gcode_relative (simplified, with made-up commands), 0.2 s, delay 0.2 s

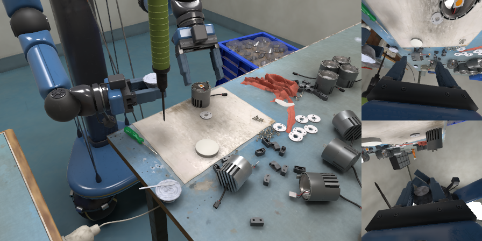R 596 -59 126, 31 95 0, -95 31 0, 42. L 653 38 144, 63 -21 -74, 31 95 0, 74. Camera 1094 -367 490, -62 47 -63, 61 79 -1

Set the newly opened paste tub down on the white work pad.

T1 G91 G1 X0.0 Y0.0 Z0.0 A0.0 B0.0 C0.0 S28.3
T2 G91 G1 X-21.0 Y-31.0 Z14.2 A-0.2 B-0.6 C0.0 S74.1
